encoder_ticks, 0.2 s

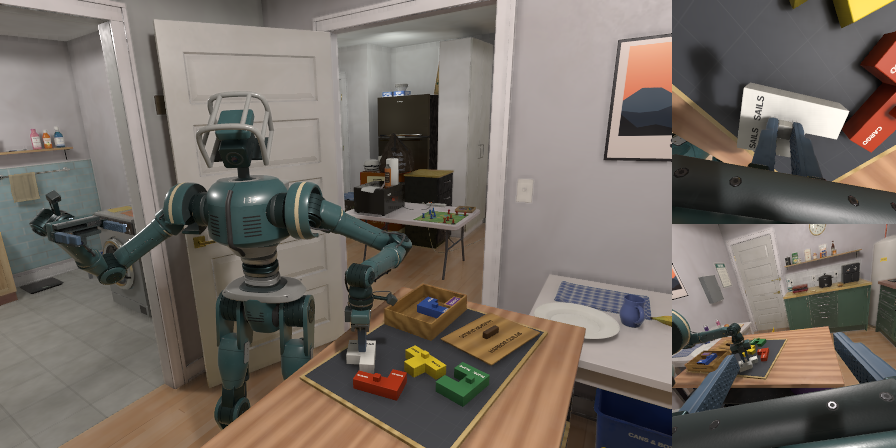R joints 36 42 1 107 -59 76 -40, 442 -192 428, 17 98 -7, 98 -17 3, 110. L joints -42 53 31 129 -121 95 112, 238 421 60, 0 0 -100, 99 12 0, 16. Torso joints 494. Base. Camera 1216 635 685, -93 -26 -26, -26 97 -5
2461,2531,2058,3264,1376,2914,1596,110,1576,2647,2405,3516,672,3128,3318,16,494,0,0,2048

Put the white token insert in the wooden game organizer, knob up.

2460,2532,2060,3265,1377,2914,1596,110,1505,2630,2532,3561,726,3168,3175,7,494,0,0,2048
